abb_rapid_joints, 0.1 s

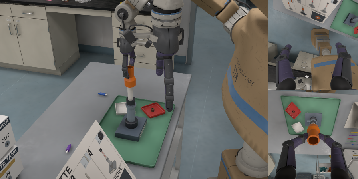R joints 131 22 -129 91 -68 37 84, 429 -254 281, -1 0 -100, 36 93 0, 23, tips 0 -20 146, 0 20 146. L joints 162 -2 -146 79 -60 80 -116, 369 177 481, 0 0 -100, 0 -100 0, 126, tips 0 75 146, 0 -74 147. Torso joints 586. Base. Camera 471 767 848, -5 -85 -53, -100 7 -2
T_ROB_R: MoveAbsJ [131.1,21.7,-129.4,90.7,-67.6,37.2,84.4], vmax, fine, tool0;
T_ROB_R: g_MoveTo 22.7;
T_ROB_R: Set_thumb [0.0,-19.6,145.5];
T_ROB_R: Set_index [0.0,19.7,145.7];
T_ROB_L: MoveAbsJ [162.3,-2.0,-146.0,78.7,-59.8,80.2,-116.3], vmax, fine, tool0;
T_ROB_L: g_MoveTo 126.1;
T_ROB_L: Set_thumb [0.0,74.6,146.0];
T_ROB_L: Set_index [0.0,-74.1,146.5];
Set_torso [586.4];
Set_base [0.0,0.0,0.0];

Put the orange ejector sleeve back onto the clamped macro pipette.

T_ROB_R: MoveAbsJ [127.0,23.1,-128.8,93.0,-65.4,32.1,86.6], vmax, fine, tool0;
T_ROB_R: g_MoveTo 7.7;
T_ROB_R: Set_thumb [0.0,-1.6,138.5];
T_ROB_R: Set_index [0.0,-6.3,134.7];
